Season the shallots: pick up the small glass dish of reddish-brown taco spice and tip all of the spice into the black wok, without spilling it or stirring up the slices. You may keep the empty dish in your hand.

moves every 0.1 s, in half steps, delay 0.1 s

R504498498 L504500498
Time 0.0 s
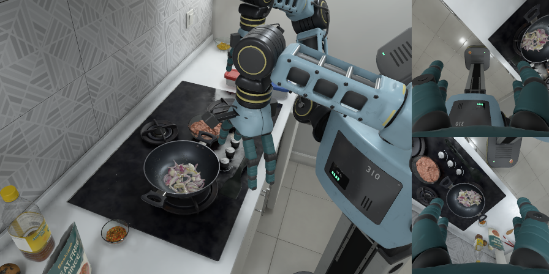C540 R528606441500600500540500408112t519434631i519566631m481566631r481434631e578581490 L521608366500600500460500592112t519566631i519434631m481434631r481566631e589573335

R504504498 L504504498
R504516498e500518500 L504516498e499518502
R503534499e499536502 L503534499e499536502
R503552499e499550502 L503552499e500550500
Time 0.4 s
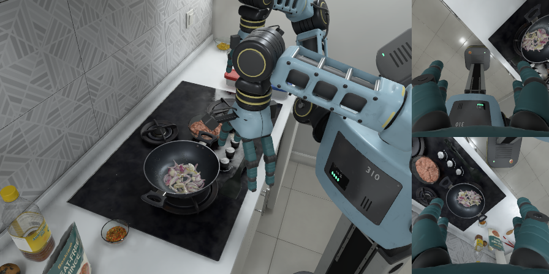C540 R528608441500600500540500408112t519434631i519566631m481566631r481434631e578584491 L521611366500600500460500592112t519566631i519434631m481434631r481566631e589576335

R503560499e499556504 L503560499e499552497
R503558499e501554503 L504558498e501552496
R504552498e500552500 L506552499e500552500
R504548498e498552499 L506548499e499552502
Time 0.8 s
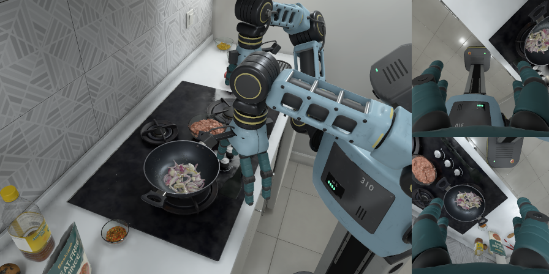C540 R528619441500600500540500408112t519434631i519566631m481566631r481434631e578593491 L521622366500600500460500592112t519566631i519434631m481434631r481566631e589585334

R504544498e498550499 L504546498e498552503
R503534499e499546494 L504536498e497552505
R503520499
hold
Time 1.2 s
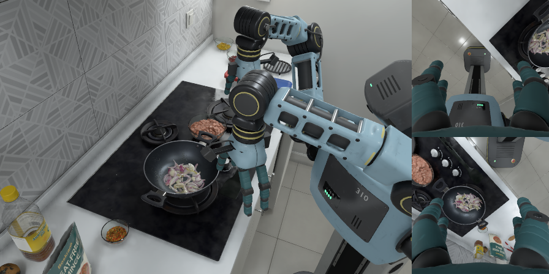C540 R528625441500600500540500408112t519434631i519566631m481566631r481434631e578601490 L521628366500600500460500592112t519566631i519434631m481434631r481566631e589593335

hold
hold
hold
hold
R494504494496500502500
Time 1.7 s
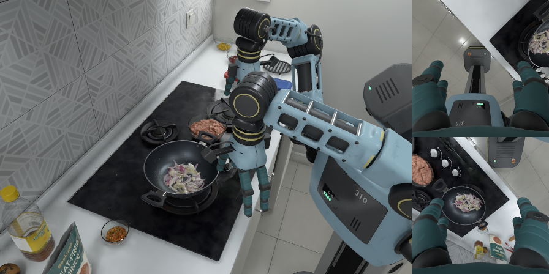C540 R528626441500600500540500408112t519434631i519566631m481566631r481434631e578601490 L522628366500600500460500592112t519566631i519434631m481434631r481566631e589593335

R483510489489498505500
R465522481477498509500
R448534477466496511500 L503500499
R439540473459496514500
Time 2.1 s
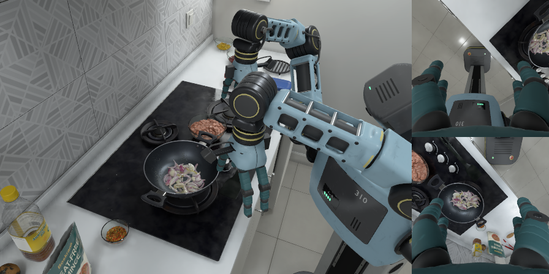C540 R525627440498600494540495409112t519434631i519566631m481566631r481434631e576603492 L522628366500600500460500592112t519566631i519434631m481434631r481566631e589593335

R435544471456494516500
R434544470457494517500
R433544467456494519500
R431548466458496520500
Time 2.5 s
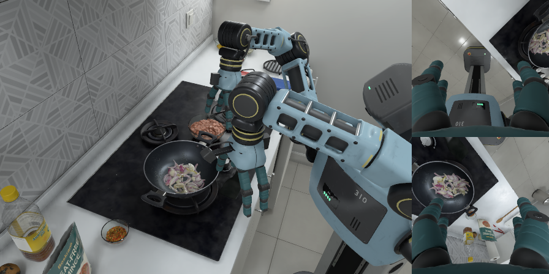C540 R512636434490594466545474415112t519434631i519566631m481566631r481434631e568615500 L521628366500600500460500592112t519566631i519434631m481434631r481566631e589593335

R425552464458494520500
R419558459462492520500
R409564455464492521500
R404570452467492524500
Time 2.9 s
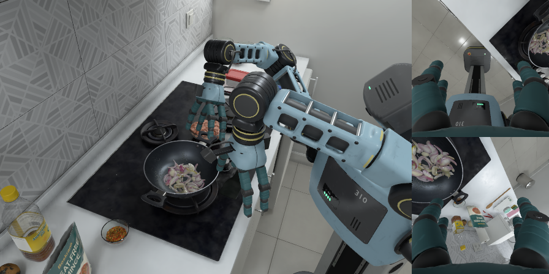C540 R500644428483583446551461424112t519434631i519566631m481566631r481434631e563626504 L521628366500600500460500592112t519566631i519434631m481434631r481566631e589593335

R403572451470492523500
R403572451474492524500
R403574454476492525500e417642473
R402574455480490525500e419656455
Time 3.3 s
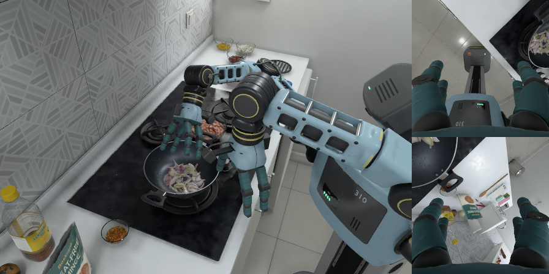C540 R482656419477569431561454435112t519434631i519566631m481566631r481434631e552640504 L521628366500600500460500592112t519566631i519434631m481434631r481566631e589593335

R401576454488490525500e424642437
R404578449497488522500
R407580449507488522500
R411582449518484520500
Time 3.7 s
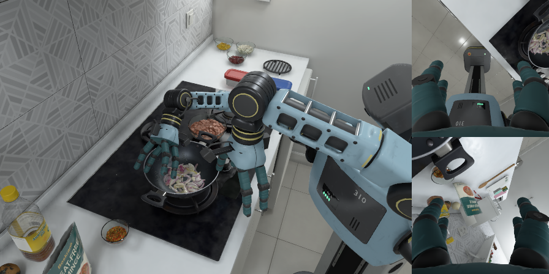C540 R462671411474558423572459444112t519434631i519566631m481566631r481434631e535668490 L521628366500600500460500592112t519566631i519434631m481434631r481566631e589593335

R415580454528482516500
R424574458535482512500
R435568463540482508500
R445562467543480508500
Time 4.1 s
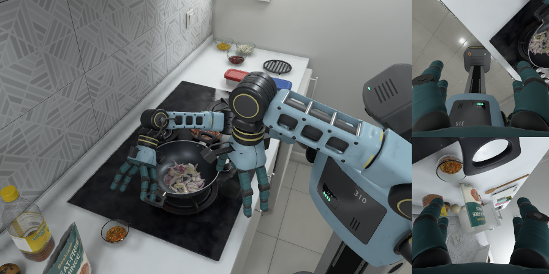C540 R449683404477566428580472448112t519434631i519566631m481566631r481434631e526672478 L521628366500600500460500592112t519566631i519434631m481434631r481566631e589593335

R451558472543478508500
R456556475540476508500
R460556478538474509500
R466554482530472509500
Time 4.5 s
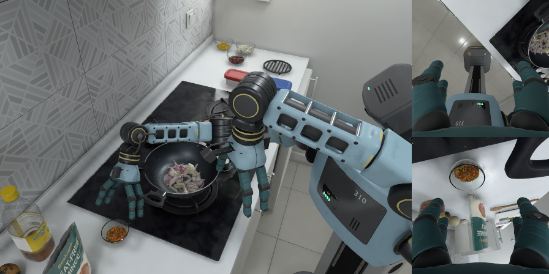C540 R439695399483581443588487454112t519434631i519566631m481566631r481434631e517669461 L521628366500600500460500592112t519566631i519434631m481434631r481566631e589593335

R473548486524474511500
R482536490515480510500
R491524496509486508500
R498512499
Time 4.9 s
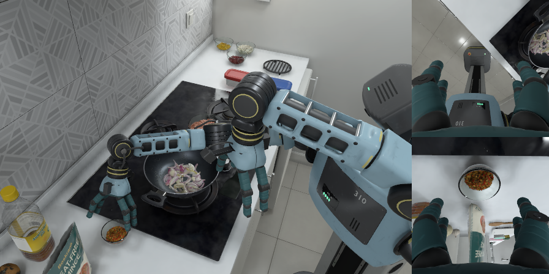C540 R434704397487587453595497468112t519434631i519566631m481566631r481434631e513664448 L521628366500600500460500592112t519566631i519434631m481434631r481566631e589593335

R501504498502496504500
hold
hold
hold
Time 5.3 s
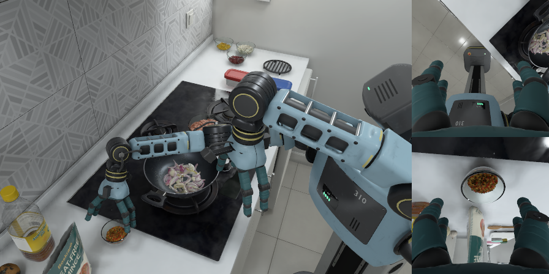C540 R433706396486588455596500471112t519434631i519566631m481566631r481434631e513663446 L521628366500600500460500592112t519566631i519434631m481434631r481566631e589593335

hold
hold
R507496500
hold
R507496500
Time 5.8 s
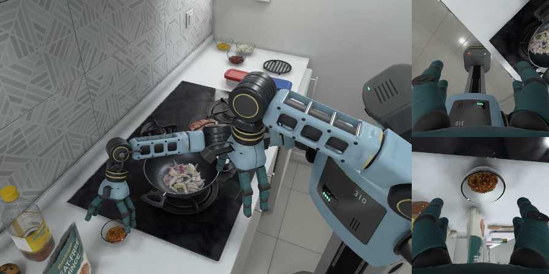C540 R433705396486588455596500471112t519434631i519566631m481566631r481434631e513664446 L521628366500600500460500592112t519566631i519434631m481434631r481566631e589593335

hold
hold
R508516498t500503500i500497500m500497500r500503500
R511538498t500505500i500495500m500495500r500505500
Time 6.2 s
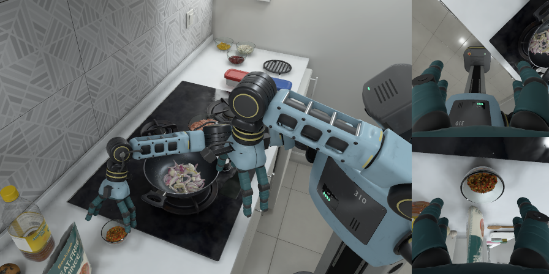C540 R433705396486588455596500471112t519434631i519566631m481566631r481434631e513664447 L521628366500600500460500592112t519566631i519434631m481434631r481566631e589593335

R512562501501500498500t500505500
R511572502t500505500i500496500m500496500r500504500
R508562503t500504500i500496500m500496500r500504500
R507542500t500503501i500495501m500495501r500505501
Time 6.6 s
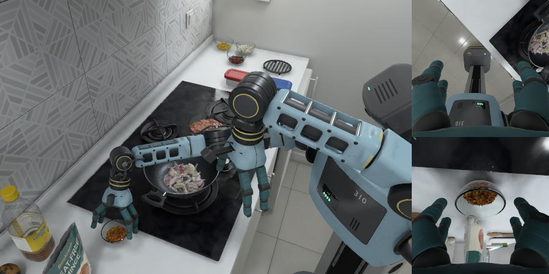C540 R434716397487588455596500471103t519441631i519560631m481560631r481440631e514668447 L521628366500600500460500592112t519566631i519434631m481434631r481566631e589593335

R506522499t500513502i500480503m500480503r500520503
Rt500504500i500494501m500494501r500506501
R504500501t500511500i500483501m500483501r500517501
Rt500494498i500509497m500509497r500491497
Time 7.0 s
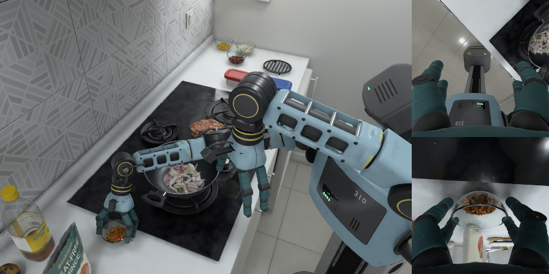C540 R435720397487588455596500471081t519450632i519547633m481547633r481453633e515670446 L521628366500600500460500592112t519566631i519434631m481434631r481566631e589593335

Rt500493499
Rm500512497r500488497
Ri500505499m500506499r500494499
Ri500502500m500502500r500498500
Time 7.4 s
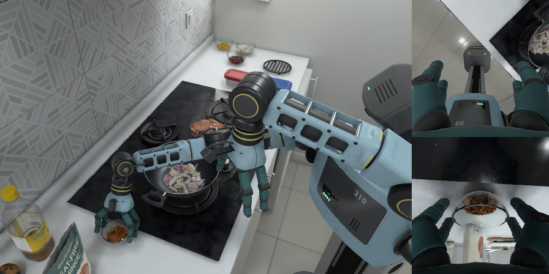C540 R435720397487588455596500471096t519444631i519556631m481557631r481443631e515670446 L521628366500600500460500592112t519566631i519434631m481434631r481566631e589593335

Rt500504500i500495500m500494500r500506500
Rm500494500r500506500
Rt500504500
Rt500504500i500495500m500494500r500506500
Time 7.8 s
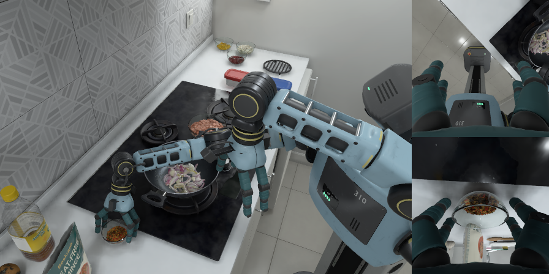C540 R435720397487588455596500471089t519447631i519552631m481553631r481447631e515670446 L521628366500600500460500592112t519566631i519434631m481434631r481566631e589593335

Rt500504500i500495500m500494500r500506500
Rt500504500i500495500m500494500r500506500
Rt500504500i500495500m500494500r500506500
Rt500504500i500495500m500494500r500506500
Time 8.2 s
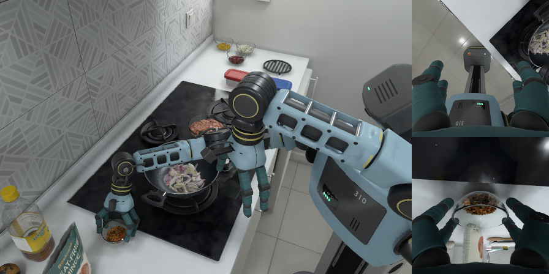C540 R435720397487588455596500471080t519451631i519547631m481547631r481453631e515670446 L521628366500600500460500592112t519566631i519434631m481434631r481566631e589593335

Rt500504500i500495500m500499500r500501500
Rt500504500i500495500
Rt500505500i500495500
Rt500505500i500495500
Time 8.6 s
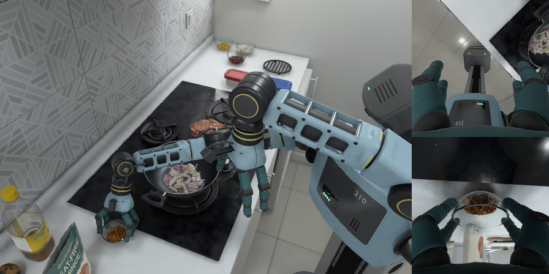C540 R435720397487588455596500471068t519457631i519541631m481546631r481454631e515670446 L521628366500600500460500592112t519566631i519434631m481434631r481566631e589593335

Rt500505500i500499500
Rt500502500i500495500m500494501r500506501
Rt500507499i500487499m500485500r500515500
Rt500512499i500478498m500477499r500522499
R503492499t500513499i500478497m500477498r500523498
R503482499
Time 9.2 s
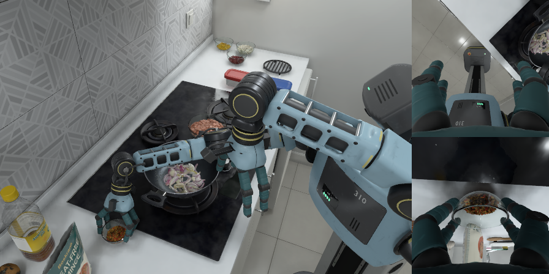C540 R435720397487588455596500471063t519460631i519539631m481544631r481456631e515670446 L521628366500600500460500592112t519566631i519434631m481434631r481566631e589593335

R499464502
R497440505
R493414514
R494392527499496502500
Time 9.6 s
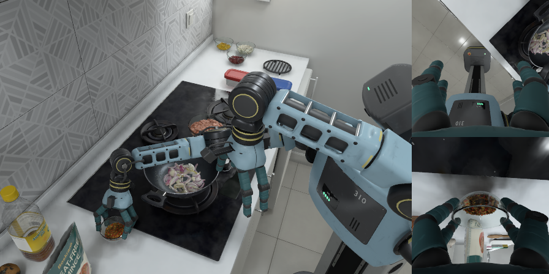C540 R434714397487588455596500471062t519460631i519539631m481543631r481457631e514666446 L521628366500600500460500592112t519566631i519434631m481434631r481566631e589593335

R497382544499494502500
R502382564499492502500
R512394583502490504500
R519412600505488511500
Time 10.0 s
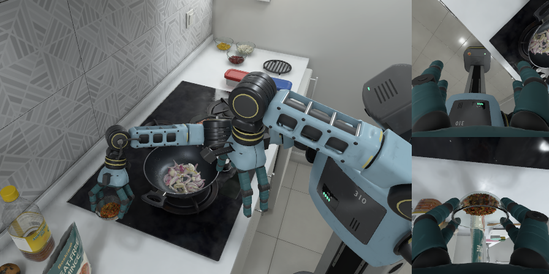C540 R432694406487588454597500474062t519460631i519539631m481543631r481457631e513657452 L521628366500600500460500592112t519566631i519434631m481434631r481566631e589593335

R526432612508488520500
R532452621511488529500
R538468625514488536500
R542482627516490540500
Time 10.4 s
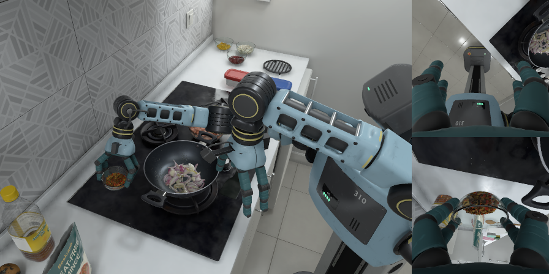C540 R435683423481588457597511481062t519460631i519539631m481543631r481457631e517658466 L521628366500600500460500592112t519566631i519434631m481434631r481566631e589593335

R543492626514490541500
R541502617513490538500
R536504600510490528500
R528504572508494520500
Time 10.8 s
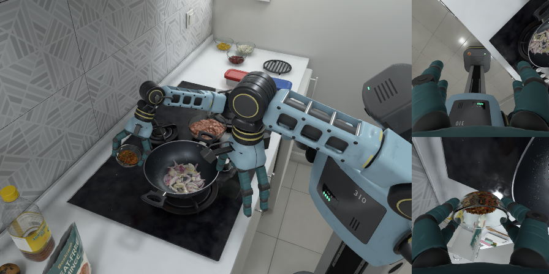C540 R442682447460584463592539489062t519460631i519539631m481543631r481457631e535658493 L521628366500600500460500592112t519566631i519434631m481434631r481566631e589593335

R519502544505496511500
R511502519
hold
hold
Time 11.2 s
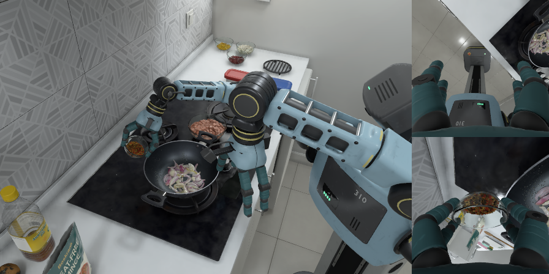C540 R445682455455582465589545492062t519460631i519539631m481543631r481457631e540655498 L521628366500600500460500592112t519566631i519434631m481434631r481566631e589593335

hold
hold
hold
R504498498502494501500
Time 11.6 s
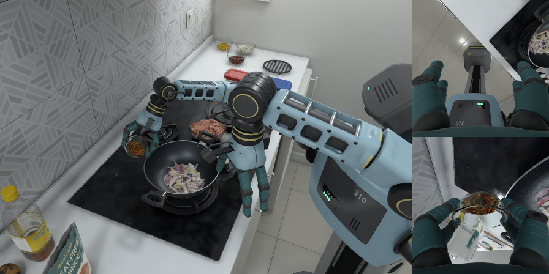C540 R445683455456582465589545493062t519460631i519539631m481543631r481457631e540655498 L521628366500600500460500592112t519566631i519434631m481434631r481566631e589593335

R502498497504486501500
R502498497509474501500
R501498496513466502500
R501498496516460501500
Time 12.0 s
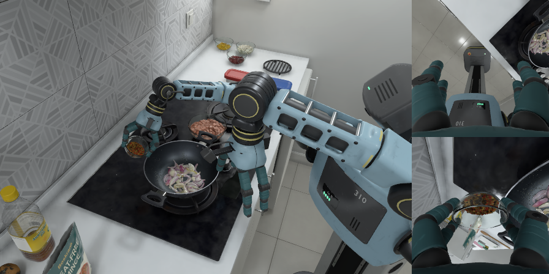C540 R445683455459583463589545503062t519460631i519539631m481543631r481457631e538656496 L521628366500600500460500592112t519566631i519434631m481434631r481566631e589593335

R502498494516458501500
R503498492517458504500
R502498489515458506500
R502498489514458507500
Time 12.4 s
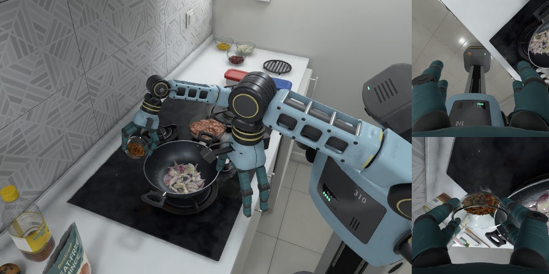C540 R444683454467586462585545527062t519460631i519539631m481543631r481457631e534658493 L521628366500600500460500592112t519566631i519434631m481434631r481566631e589593335

R502498489514458507500
R502498489514458507500
R505498489515458510500
R506496487512456511500
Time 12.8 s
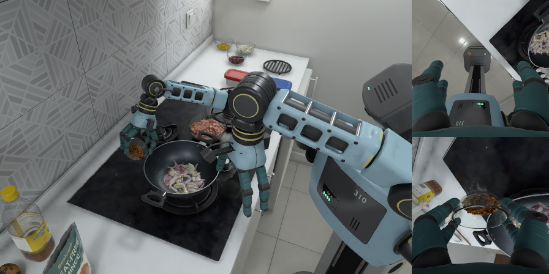C540 R444683452474589462571544554062t519460631i519539631m481543631r481457631e530659488 L521628366500600500460500592112t519566631i519434631m481434631r481566631e589593335

R506496487511456512500
R506496487511458512500
R506496487511458512500
R507498486510458514500
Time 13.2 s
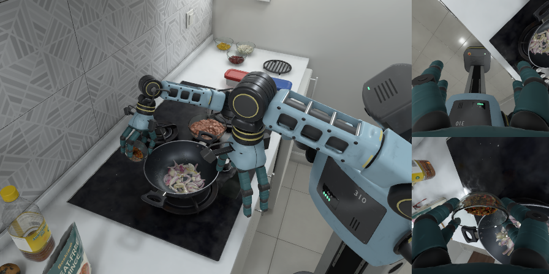C540 R445683450477590462551544574062t519460631i519539631m481543631r481457631e528659486 L521628366500600500460500592112t519566631i519434631m481434631r481566631e589593335

R508498484509458516500
R510496485506458516500
R512496486506458516500
R512496486506458516500
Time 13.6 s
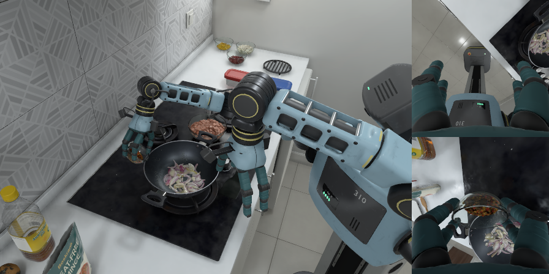C540 R446683448479590461529544585062t519460631i519539631m481543631r481457631e528659486 L521628366500600500460500592112t519566631i519434631m481434631r481566631e589593335

R512496486503458517500
R513496487503458517500
R515496488500458517500
R516496487500458517500
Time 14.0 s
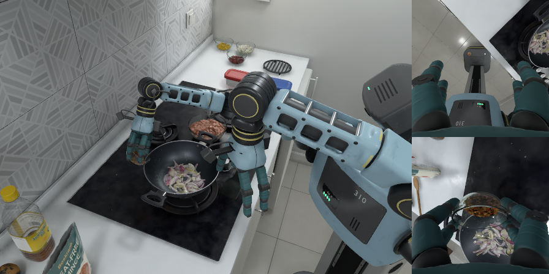C540 R448683446481589458499542591062t519460631i519539631m481543631r481457631e529659487 L521628366500600500460500592112t519566631i519434631m481434631r481566631e589593335

R518496488499458519500
R517498490497458519500
R518498491497458519500
R518498491495458518500
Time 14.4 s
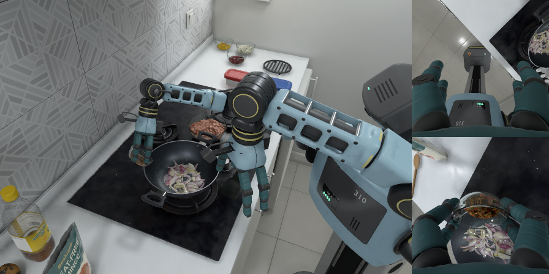C540 R450682444482587453474541587062t519460631i519539631m481543631r481457631e530659488 L521628366500600500460500592112t519566631i519434631m481434631r481566631e589593335

R519496493493458517500
R521496495490460518500
R519496496489460519500
R519498496487460520500
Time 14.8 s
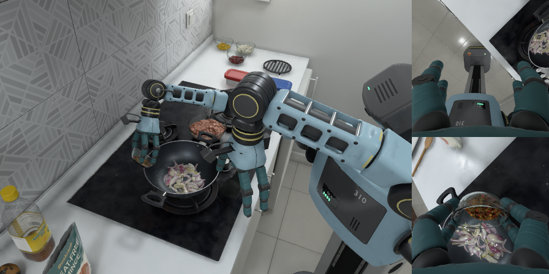C540 R453682443486583446449540576062t519460631i519539631m481543631r481457631e532660489 L521628366500600500460500592112t519566631i519434631m481434631r481566631e589593335

R520498499487460520500
R519498501483462518500
R519498503482464519500
R518500505478466519500
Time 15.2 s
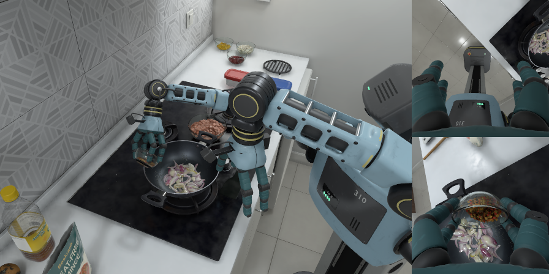C540 R456682442491575435425538554062t519460631i519539631m481543631r481457631e534661492 L521628366500600500460500592112t519566631i519434631m481434631r481566631e589593335

R517500507474472521500
R515502510469482520500
R511502512468492519500
R510502514467496516500
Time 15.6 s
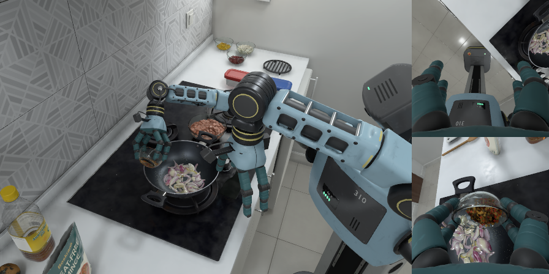C540 R458682443494563422414536536062t519460631i519539631m481543631r481457631e538662495 L521628366500600500460500592112t519566631i519434631m481434631r481566631e589593335

R508502513468498512500
R508504513468498508500
R508504513468496505500
R508504513466494504500
